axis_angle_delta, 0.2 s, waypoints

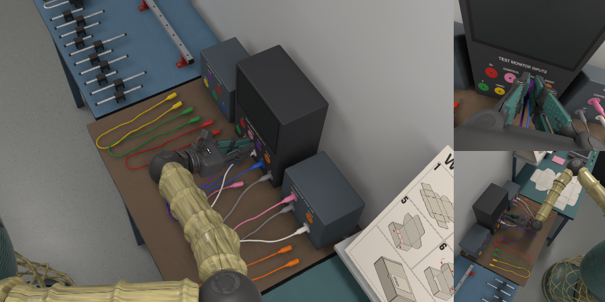R 807 -53 120, 95 0 -31, 0 -100 0, 11. Camera 367 -743 1333, 27 48 -83, 87 -49 0

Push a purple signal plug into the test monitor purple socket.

position: 0.7 0.0 0.0; gripper: 0.0
